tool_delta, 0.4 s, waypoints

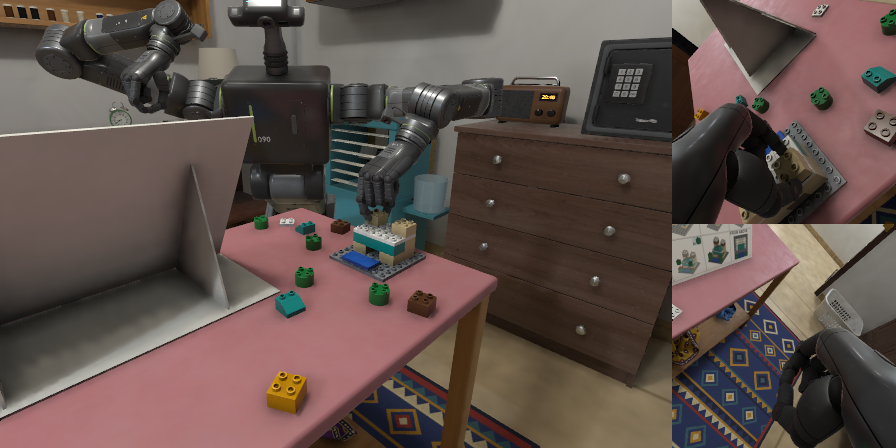R -409 84 880, 0 100 0, -53 0 -85, 0, tips 18 42 104, 20 52 106, 7 44 66, -10 42 59, -21 40 53. L 79 243 687, -1 100 0, 84 1 55, 15, tips 15 -26 124, 15 -67 125, 6 -45 63, -10 -43 56, -22 -42 51. Base. Camera 317, 0 36 93, 100 0 0

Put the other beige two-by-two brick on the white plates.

R500500500t501503498i500496498m500500497r500501497l500501498 L500500515500500500485t504467487i506532486m500500500r500500500l500500500 B500500500
